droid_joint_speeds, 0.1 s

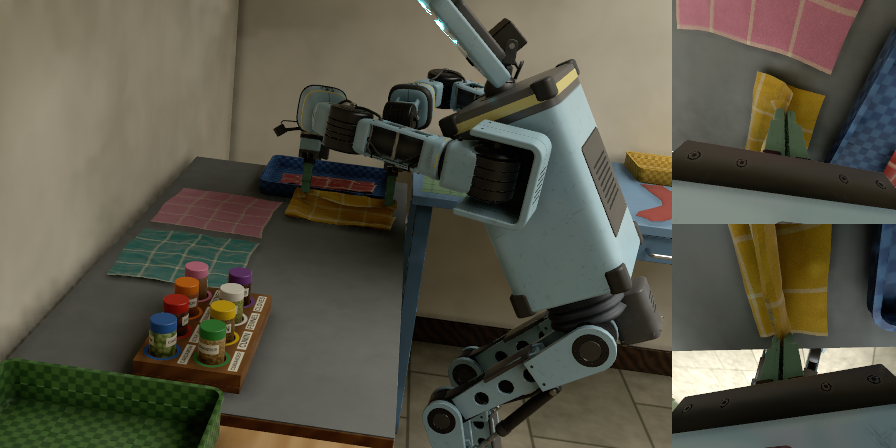R joints 126 33 -96 125 -84 69 -107, 368 -42 61, -10 27 -96, 30 -91 -29, 2. L joints 125 -5 -97 55 -88 102 -104, 573 8 62, -8 28 -96, 29 -91 -29, 2. Torso joints 338. Base. Camera -222 1820 720, 34 -87 -35, -91 -40 11

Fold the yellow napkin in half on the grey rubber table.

[-0.14, 0.10, -0.09, 0.01, -0.17, -0.06, -0.09, 0.97, -0.13, -0.29, -0.13, -0.45, -0.07, 0.01, -0.13, 0.97, 0.000, 0.000, 0.000, 0.00]
